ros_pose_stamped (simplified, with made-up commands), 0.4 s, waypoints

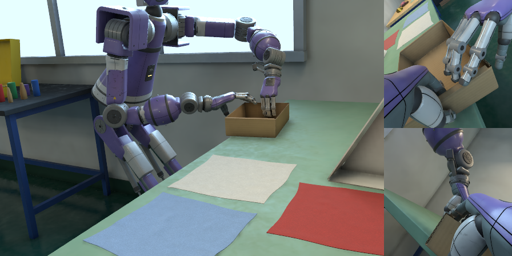R 450 37 830, 60 39 -70, 58 38 72, 96, tips 15 -12 123, 21 108 123, 4 106 125, -13 107 122. L 538 76 825, 0 11 -99, -15 98 11, 4, tips 16 -42 123, 21 -60 124, 5 -61 123, -13 -61 120. Base. Camera 1123 -1445 1228, -51 82 -27, 86 51 -8
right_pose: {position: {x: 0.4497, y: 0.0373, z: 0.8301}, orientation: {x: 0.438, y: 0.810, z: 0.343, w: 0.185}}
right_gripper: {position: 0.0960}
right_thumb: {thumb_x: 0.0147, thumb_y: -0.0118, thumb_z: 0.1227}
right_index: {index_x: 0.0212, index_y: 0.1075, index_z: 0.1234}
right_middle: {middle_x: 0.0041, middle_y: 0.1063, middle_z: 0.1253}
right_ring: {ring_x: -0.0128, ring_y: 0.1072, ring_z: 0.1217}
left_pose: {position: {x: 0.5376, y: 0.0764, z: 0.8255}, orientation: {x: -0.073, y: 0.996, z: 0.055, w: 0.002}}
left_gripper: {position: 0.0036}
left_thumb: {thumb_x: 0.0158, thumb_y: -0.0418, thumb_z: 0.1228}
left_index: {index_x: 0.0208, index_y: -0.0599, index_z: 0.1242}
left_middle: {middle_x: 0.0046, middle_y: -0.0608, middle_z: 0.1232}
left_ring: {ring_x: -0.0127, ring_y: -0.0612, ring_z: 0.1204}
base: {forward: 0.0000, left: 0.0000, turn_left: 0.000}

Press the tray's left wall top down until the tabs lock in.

right_pose: {position: {x: 0.4497, y: 0.0360, z: 0.8134}, orientation: {x: 0.441, y: 0.816, z: 0.329, w: 0.177}}
right_gripper: {position: 0.0891}
right_thumb: {thumb_x: 0.0147, thumb_y: -0.0115, thumb_z: 0.1226}
right_index: {index_x: 0.0202, index_y: 0.0902, index_z: 0.1281}
right_middle: {middle_x: 0.0040, middle_y: 0.1061, middle_z: 0.1251}
left_pose: {position: {x: 0.5370, y: 0.0781, z: 0.8145}, orientation: {x: -0.072, y: 0.996, z: 0.059, w: -0.003}}
left_gripper: {position: 0.0000}
left_thumb: {thumb_x: 0.0196, thumb_y: -0.0710, thumb_z: 0.1072}
left_index: {index_x: 0.0200, index_y: -0.0434, index_z: 0.1174}
left_middle: {middle_x: 0.0048, middle_y: -0.0550, middle_z: 0.1213}
left_ring: {ring_x: -0.0126, ring_y: -0.0594, ring_z: 0.1199}
